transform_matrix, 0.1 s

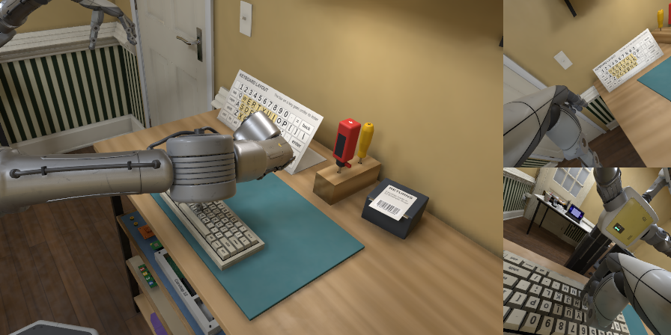R 541 -214 52, -20 6 -98, -94 26 21, 0, tips 22 47 87, 19 51 134, 6 47 81, -11 44 72. L 566 322 295, 0 0 -100, -100 0 0, 104, tips 9 10 133, 25 -112 135, 7 -113 135, -11 -113 131. Base. Camera 194 -837 675, 51 63 -58, 80 -60 5
right matrix: -0.270 -0.941 -0.204 0.541 -0.963 0.263 0.062 -0.214 -0.005 0.213 -0.977 0.052; gripper: 0.000; thumb: 0.022 0.047 0.087; index: 0.019 0.051 0.134; middle: 0.006 0.047 0.081; ring: -0.011 0.044 0.072
left matrix: 0.001 -1.000 -0.001 0.566 -1.000 -0.001 -0.001 0.322 0.001 0.001 -1.000 0.295; gripper: 0.104; thumb: 0.009 0.010 0.133; index: 0.025 -0.112 0.135; middle: 0.007 -0.113 0.135; ring: -0.011 -0.113 0.131
base: 0.000 0.000 0.000

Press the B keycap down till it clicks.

right matrix: -0.269 -0.941 -0.205 0.542 -0.963 0.263 0.060 -0.213 -0.003 0.214 -0.977 0.038; thumb: 0.023 0.048 0.087; ring: -0.011 0.043 0.072
left matrix: 0.001 -1.000 -0.003 0.566 -1.000 -0.001 -0.002 0.322 0.002 0.003 -1.000 0.294
base: 0.000 0.000 -0.001
